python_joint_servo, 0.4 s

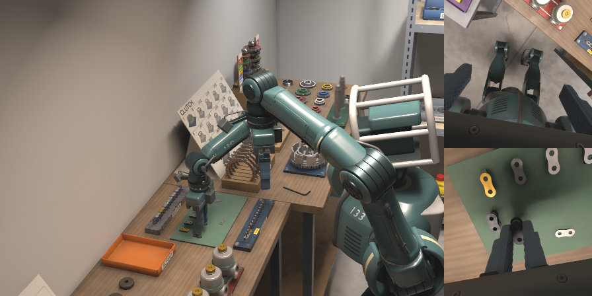R joints -57 138 38 87 -62 66 -126, 513 -315 50, 0 0 -100, -44 -90 0, 14. L joints 160 10 -119 70 -24 107 -129, 348 53 441, 0 0 -100, 0 -100 0, 110. Torso joints 361. Base. Camera 448 1205 1140, -1 -88 -48, -100 4 -6
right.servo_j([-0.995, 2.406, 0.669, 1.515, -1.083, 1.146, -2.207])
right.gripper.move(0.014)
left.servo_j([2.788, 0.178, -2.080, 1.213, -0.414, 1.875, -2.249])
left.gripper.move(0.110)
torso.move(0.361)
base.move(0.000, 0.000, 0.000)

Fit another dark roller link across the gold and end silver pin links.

right.servo_j([-0.835, 2.370, 0.552, 1.749, -1.100, 1.083, -1.476])
right.gripper.move(0.000)
left.servo_j([2.788, 0.181, -2.080, 1.220, -0.415, 1.871, -2.248])
torso.move(0.362)
